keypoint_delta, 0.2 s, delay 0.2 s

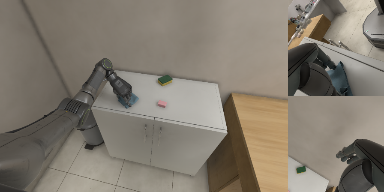R 179 -117 546, 0 100 0, 22 0 98, 114, tips 18 -13 147, 25 124 148, 5 125 149, -15 125 145, -33 123 122. L -122 663 620, 13 98 12, -75 2 66, 56, tips 18 -2 151, 18 -101 153, 8 -52 82, -11 -48 74, -25 -47 67. Head 13 45. Camera 682, 0 71 71, 100 0 0

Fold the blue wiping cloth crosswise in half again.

R500500501500501500499501500 L502503498503499496496499502t501498501i500498499m500500493r499499495l500499496
